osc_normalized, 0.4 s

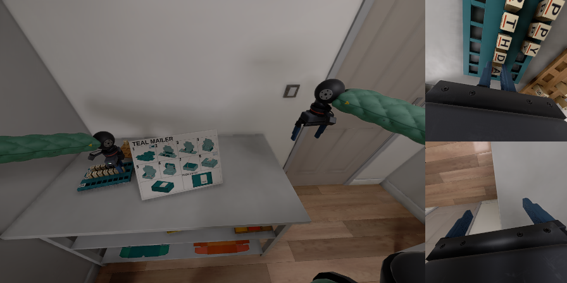R 601 -517 1082, 0 0 -100, 0 100 0, 110. L 748 425 845, 0 1 -100, 100 10 0, 19. Base. Camera 146 -14 1477, 77 -11 -63, -15 -99 0

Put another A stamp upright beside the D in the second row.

[0.000, 0.000, 0.000, 0.000, 0.000, 0.000, -1.00, 0.001, 0.003, -0.001, 0.000, 0.000, 0.000, 0.38, 0.000, 0.000, 0.000]
